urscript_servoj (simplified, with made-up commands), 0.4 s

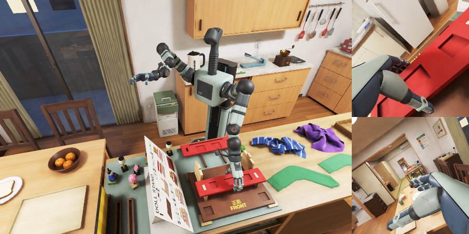R joints 147 29 63 114 70 43 81, 586 -135 459, 87 49 -8, 49 -87 8, 81, tips 13 -10 103, 18 89 104, 3 90 105, -11 90 102. L joints 139 29 -15 93 20 -1 21, 523 520 98, 10 -6 -99, -51 -86 0, 81, tips 13 10 103, 18 -88 104, 3 -89 105, -11 -90 102. Torso joints 672. Base. Camera 1069 724 942, -52 -59 -62, -73 68 -3
right: servoj([2.5685, 0.5046, 1.1038, 1.9858, 1.2257, 0.7509, 1.4125])
right: rq_move(0)
right: set_thumb([0.013, -0.010, 0.103])
right: set_index([0.018, 0.089, 0.104])
right: set_middle([0.003, 0.090, 0.105])
right: set_ring([-0.011, 0.090, 0.102])
left: servoj([2.4300, 0.4987, -0.2603, 1.6290, 0.3557, -0.0231, 0.3599])
left: rq_move(0)
left: set_thumb([0.013, 0.010, 0.103])
left: set_index([0.018, -0.088, 0.104])
left: set_middle([0.003, -0.089, 0.105])
left: set_ring([-0.011, -0.090, 0.102])
set_torso([0.672])
set_base([0.000, 0.000, 0.0000])

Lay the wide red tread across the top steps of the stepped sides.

right: servoj([2.5691, 0.5052, 1.1039, 1.9869, 1.2263, 0.7510, 1.4132])
left: servoj([2.4786, 0.4863, -0.2747, 1.6372, 0.3646, -0.0573, 0.3482])
left: set_thumb([0.013, 0.011, 0.103])
left: set_index([0.018, -0.089, 0.104])
left: set_middle([0.003, -0.090, 0.105])
left: set_ring([-0.010, -0.090, 0.102])
set_base([0.000, 0.000, -0.0002])
